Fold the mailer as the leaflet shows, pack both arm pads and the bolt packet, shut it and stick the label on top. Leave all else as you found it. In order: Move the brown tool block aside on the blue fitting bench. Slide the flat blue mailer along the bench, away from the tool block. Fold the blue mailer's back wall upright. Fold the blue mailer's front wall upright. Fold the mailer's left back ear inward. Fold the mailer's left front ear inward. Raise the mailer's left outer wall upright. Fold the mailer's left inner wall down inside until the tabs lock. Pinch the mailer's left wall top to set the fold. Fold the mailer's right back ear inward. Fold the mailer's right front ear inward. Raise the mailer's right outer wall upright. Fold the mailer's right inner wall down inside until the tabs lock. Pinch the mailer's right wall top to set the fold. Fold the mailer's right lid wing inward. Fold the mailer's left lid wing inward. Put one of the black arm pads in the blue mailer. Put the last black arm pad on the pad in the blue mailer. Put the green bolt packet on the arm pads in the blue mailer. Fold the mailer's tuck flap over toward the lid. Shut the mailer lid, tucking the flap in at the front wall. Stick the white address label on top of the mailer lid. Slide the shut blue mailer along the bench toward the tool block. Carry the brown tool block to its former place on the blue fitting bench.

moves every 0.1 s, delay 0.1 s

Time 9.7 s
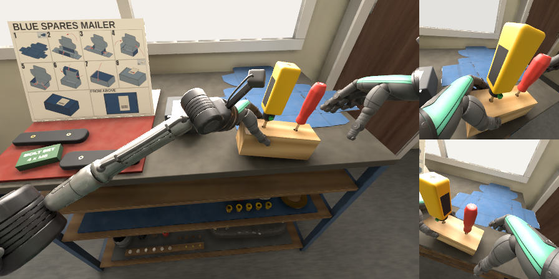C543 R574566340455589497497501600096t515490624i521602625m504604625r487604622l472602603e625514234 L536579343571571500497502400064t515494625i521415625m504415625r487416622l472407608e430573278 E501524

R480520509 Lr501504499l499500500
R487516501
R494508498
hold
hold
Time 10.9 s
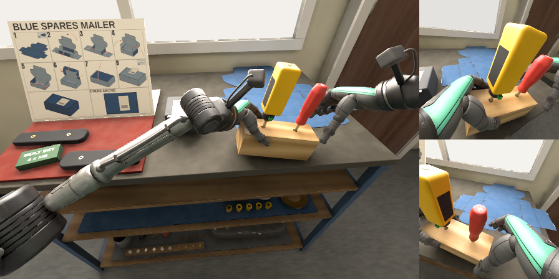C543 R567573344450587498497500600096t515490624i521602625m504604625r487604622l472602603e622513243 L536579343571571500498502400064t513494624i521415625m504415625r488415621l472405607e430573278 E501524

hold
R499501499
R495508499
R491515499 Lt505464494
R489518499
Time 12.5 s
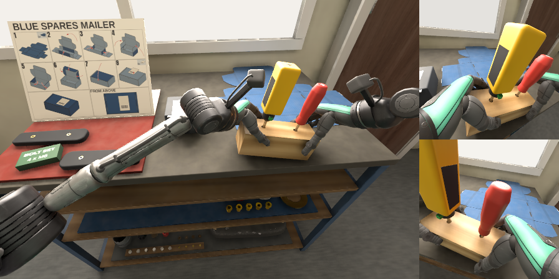C543 R561584344450587498497500600088t515495625i521596627m504600625r488600622l472602604e619513248 L535579343571571500497502400064t514494625i521415625m504415625r488416621l471405607e430573278 E501524

R500499499t500504500i500504498m500495500r500495500l500496502
Rt500505500i500506498m500495500r500495500
Ri500509498m500495500r500495500
Rt500504500m500495500r500495500l501498501
Rt500504500m500495500r500495500 Lt506464494
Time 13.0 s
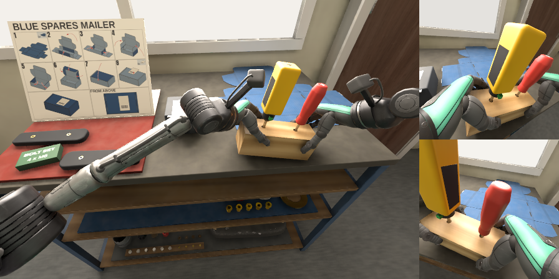C543 R561584344450587498497500600079t515502625i521599626m504592625r488592622l472598606e619513248 L535579343571571500497502400064t514494625i521415625m504415625r488416621l471405607e430573278 E501524

Rt500504500m500495500r500495500l500498501
Rt500499500m500495500r500495500l500496502
Rm500495500r500495500
Rt500502500i500501500m499500500r500504500
Rt500516500i500494502m500497500
Rt501529498i500487503m500494499
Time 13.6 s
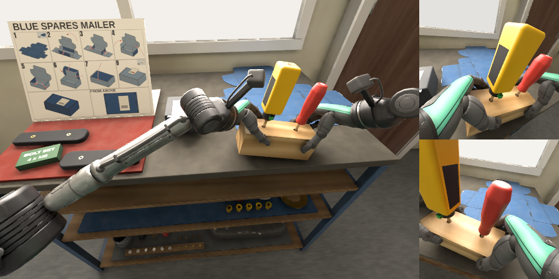C543 R561584344450587498497500600076t515502625i521602625m504586625r488586622l472593608e619513248 L536579343571571500497502400064t516494625i521414625m504415625r488416621l471405607e430573278 E501524

Rt502534495i500484503m501490498r500499500
Rt502530496i500488502m500487498r500496500
Rt502531494i499489501m500484497l500498501 Lt503464494i500520498m501508499
Rr500496500
Rt502532494r500496500
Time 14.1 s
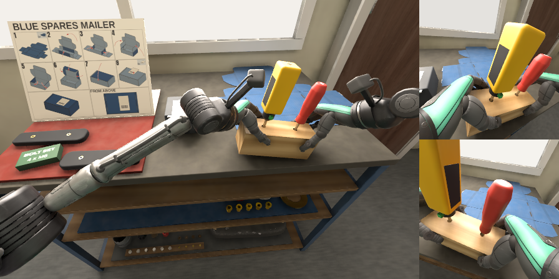C543 R561584344450587498497501600067t515508625i521592628m504588625r488589622l472592608e619513248 L535579343571571500498502400064t516493625i521414625m504414625r488416621l471405607e430573278 E501524

Ri500494501r500496500
hold
Ll501500500
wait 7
R501494500 L499496499
R501487500 L499495499
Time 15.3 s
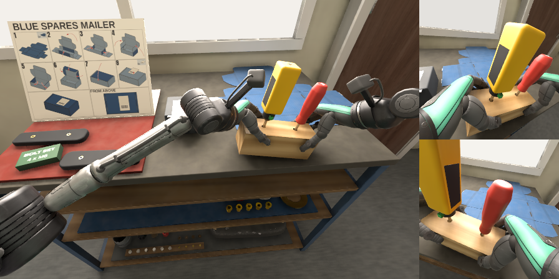C543 R561584344450587498497501600066t515508624i520592628m504587625r487588622l472591609e619513248 L535579343571571500498502400064t516493625i521414625m504414625r488415621l472405607e430573278 E501524

R501478500 L499487499t502465494l500499500
R500471500 L499476498
R501466500 L499468498
R501465500 L499467498
R500466500 L499469499
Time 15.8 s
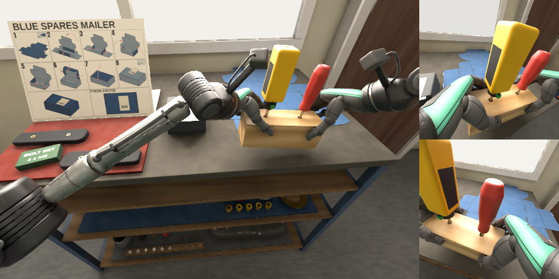C543 R561572343450587498497501600066t514508624i521592628m503587625r487588622l472591609e620510245 L536570343571570500498502400064t516493625i521414625m504414625r487415621l472405607e431570280 E501524

R500468501t504533495m501485498r500497500 L499470499e502484508
R500476501 L499478499
R500487500 L499488498
hold
hold
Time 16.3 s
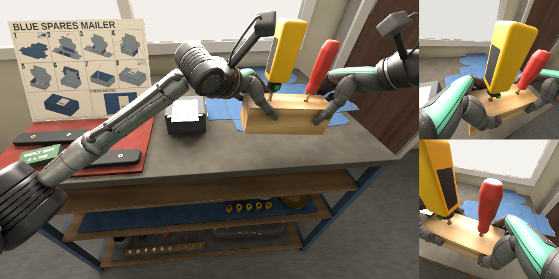C543 R561563344450587498497501600066t514508625i521591628m503587625r487588622l472591609e619508243 L536560343571570500498502400064t516493625i521414625m504414626r487415621l472405607e432564283 E501524

R500496500
B502498502
B506494509
B512489518
Lt500465494 B518483527
Rt505534494i499494500r500498500 B524478535
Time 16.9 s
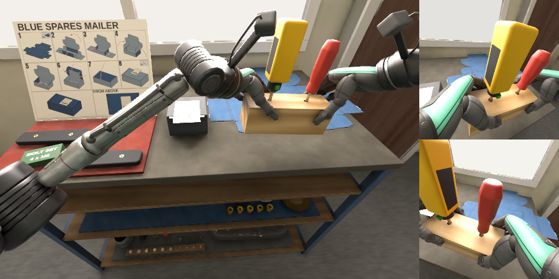C543 R561562344450587498497500600066t514508625i521591628m503587625r487588622l472591609e620508244 L536560343571570500498502400064t516493625i521414625m504414626r487415621l472405607e432564283 E501524

B528474542
B532471548
B535468553
B538466556
B539466557
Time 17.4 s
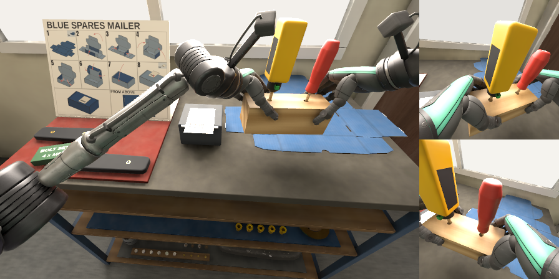C543 R561562344450587498497500600065t515508625i520589628m504587625r487588622l472591609e620508243 L536560343571570500498502400064t516493625i521414625m504414626r487415621l472405607e432564283 E501524

Ri499497501r500496500 B539466556
B537467554
B534469551
B531472546
B527475540
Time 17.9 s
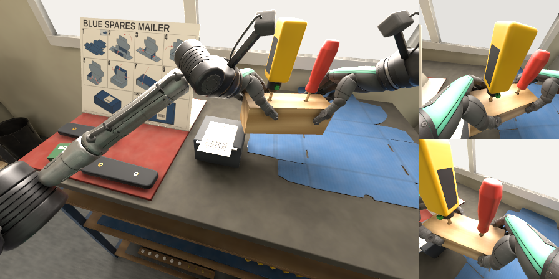C543 R561562343450587498496501600066t515508625i520592628m503587625r487588622l472591609e619508243 L535560343571570500498502400064t516493625i521414625m504414626r487415621l472405607e432564282 E501524

B522480532
B516485524
B510491515
hold
L498497497501501501500
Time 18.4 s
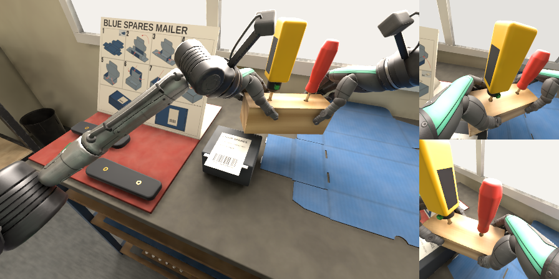C543 R561563343450587498496501600067t515508625i520592628m503587625r487588622l472591609e619508242 L535560343571570500498502400064t516493625i521414625m504414626r487415621l472405607e432564282 E501524

L498497497
Ri500493501r500498500 Lt499465494r501504500
hold
hold
hold
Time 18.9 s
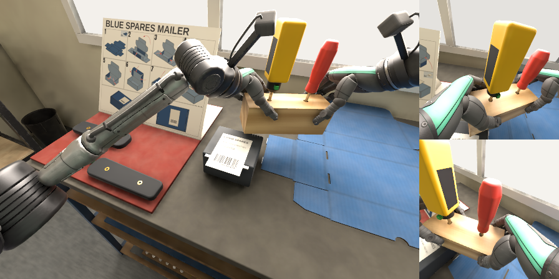C543 R561562344450587498497500600066t515508625i520592628m504587625r487588622l472591609e620508243 L535560343571571500498502400064t516493625i521414625m504414626r488415622l472405607e432564283 E501524

hold
R500498512500497500500 L499497509500497500500
R501499526500495500500 L499498520500495500500
R501500536500494500500 L499499528500494500500
R501500538500494500500 L499500530500493500500
